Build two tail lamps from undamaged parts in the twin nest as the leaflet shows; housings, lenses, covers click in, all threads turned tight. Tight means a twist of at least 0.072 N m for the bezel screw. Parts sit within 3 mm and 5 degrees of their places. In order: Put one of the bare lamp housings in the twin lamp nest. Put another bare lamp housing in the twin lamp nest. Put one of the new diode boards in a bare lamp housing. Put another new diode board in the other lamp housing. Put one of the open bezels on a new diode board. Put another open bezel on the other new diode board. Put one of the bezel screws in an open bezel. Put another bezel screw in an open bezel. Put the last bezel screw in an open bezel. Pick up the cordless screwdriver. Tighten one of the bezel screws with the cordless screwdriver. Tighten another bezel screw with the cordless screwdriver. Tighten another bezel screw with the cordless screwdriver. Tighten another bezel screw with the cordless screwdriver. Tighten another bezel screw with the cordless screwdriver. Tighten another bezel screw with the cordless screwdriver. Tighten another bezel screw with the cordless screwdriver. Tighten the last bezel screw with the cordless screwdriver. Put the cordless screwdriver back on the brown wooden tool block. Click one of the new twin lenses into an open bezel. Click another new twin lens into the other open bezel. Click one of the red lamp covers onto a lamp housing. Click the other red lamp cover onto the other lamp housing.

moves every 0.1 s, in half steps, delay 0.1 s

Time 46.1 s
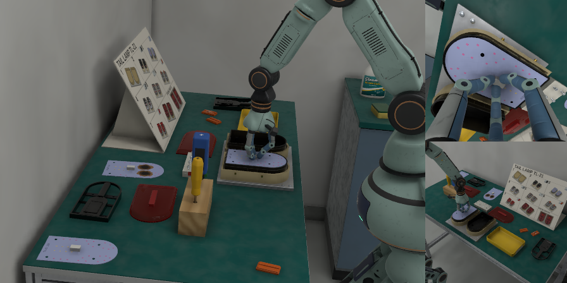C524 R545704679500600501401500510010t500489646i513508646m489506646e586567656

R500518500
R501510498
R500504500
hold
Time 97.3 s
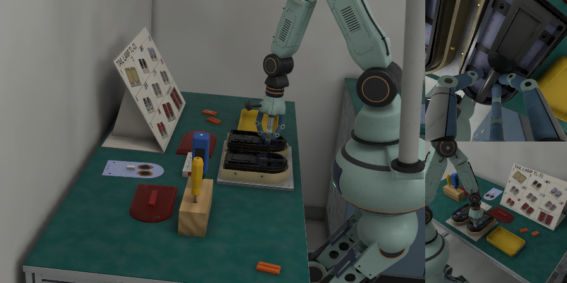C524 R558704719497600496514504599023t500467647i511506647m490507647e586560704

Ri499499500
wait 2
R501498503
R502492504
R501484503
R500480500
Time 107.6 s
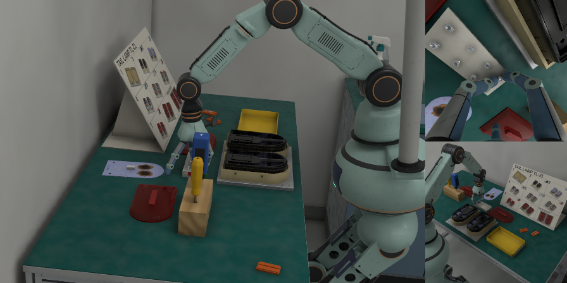C524 R499712675513599494523491403076t500496645i519511648m403556627e553589682

Rt500499500i499499500
Ri499499500
hold
Ri499500500
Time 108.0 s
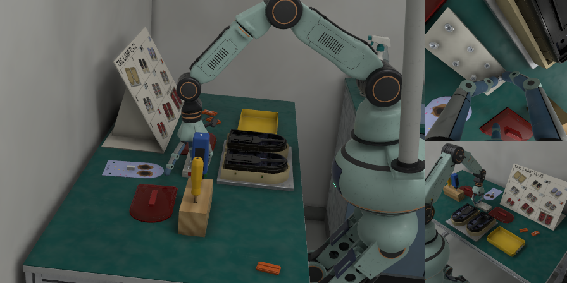C524 R499712675513599494523491403076t500495645i518510649m403556627e553589682

Rt500499500
Rt500499501
Ri499500500
hold
Ri499499500
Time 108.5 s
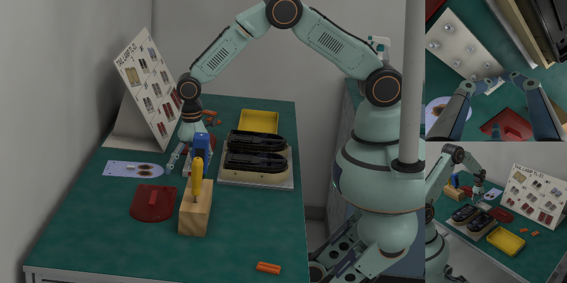C524 R499712675513599494523491403076t500495645i518511649m403556627e553589682

hold
R500498500
R500486500
R505470503i498499500
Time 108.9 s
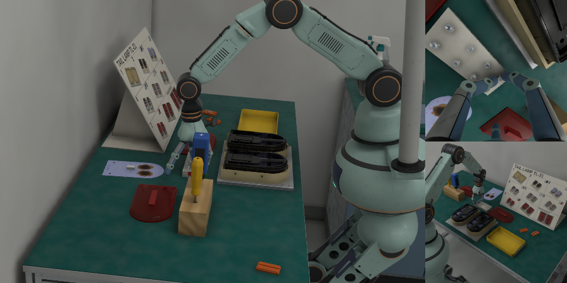C524 R499712675513599494523491403076t500494646i518510649m403556627e553588682

R519450515499496502500
R537438531499492502500i498498499
R559442548500490500500
R577458562500488500500
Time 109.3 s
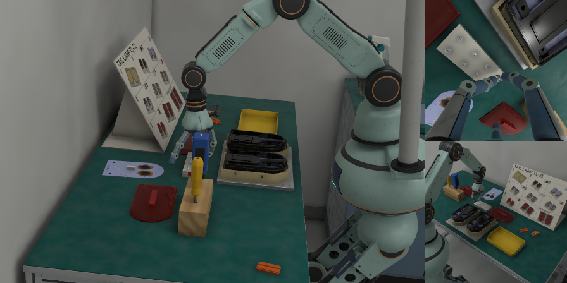C524 R504701680512599494527491404076t500494646i517510649m403556627e562577686

R584472569500486500500i499499500
R586480570502486501500
R586486570503486499500
R584488569501484498500
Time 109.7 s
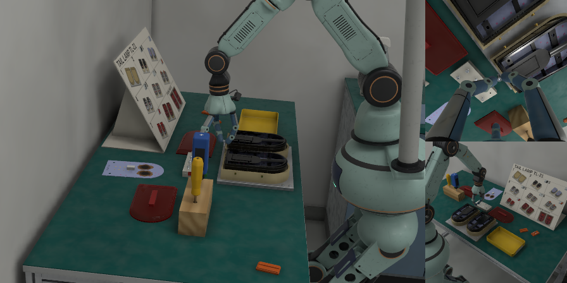C524 R523695695511599496537492407076t500494646i517509649m403556627e574566692

R586490570500484500500
R586492570502486501500
R582496565503486499500
R575500561501488498500
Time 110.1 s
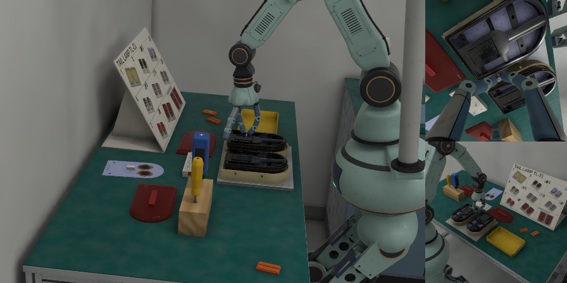C524 R541693710510599497547492412076t500494646i517509649m403556627e585559697

R568506557501488498500
R559514548503490499500
R544524536503492499500
R531532525
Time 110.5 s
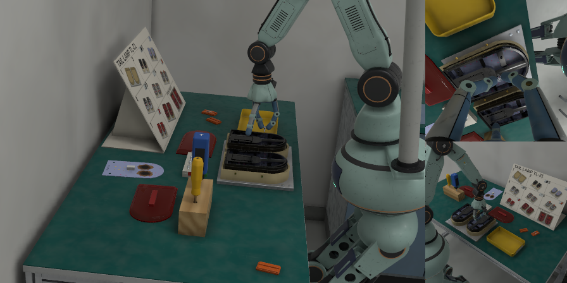C524 R556695722510599498555493417076t500494646i517509649m403556627e588558701

R516530513501498498500
R504524505
R500512500
R498504499
